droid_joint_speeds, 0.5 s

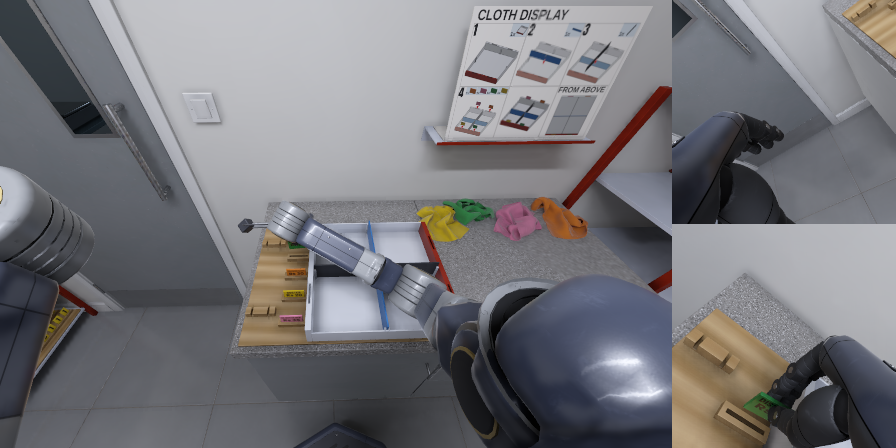R joints 22 47 -58 85 4 -88 58, 598 -148 102, 7 -3 -100, 92 -39 8, 0, tips 16 39 124, 24 52 126, 8 52 124, -10 42 56, -22 42 51. L joints -7 108 85 114 -78 -109 -123, 357 384 263, -1 0 -100, -94 34 0, 96, tips 15 12 123, 21 -106 124, 4 -106 125, -13 -107 122, -28 -104 102. Torso joints 651. Base. Head -26 44. Camera 108 -36 646, 64 -32 -70, -44 -90 0

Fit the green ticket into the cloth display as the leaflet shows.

[0.66, -0.06, -0.02, 0.46, 0.48, 0.17, -0.85, 1.00, 0.000, 0.000, 0.000, 0.000, 0.000, 0.000, 0.000, 0.000, 0.000, 0.000, 0.000, 0.000, 0.000, 0.000, 0.000, 0.00, 0.00, 0.00, 0.00, 0.00, 0.00, 0.00, 0.00, 0.000, 0.000, 0.000, 0.000, 0.000, 0.000, 0.000, 0.000, 0.000, 0.000, 0.000, 0.000, 0.000, 0.000, 0.000, -0.002, 0.000, 0.000, 0.000, 0.00, 0.00]
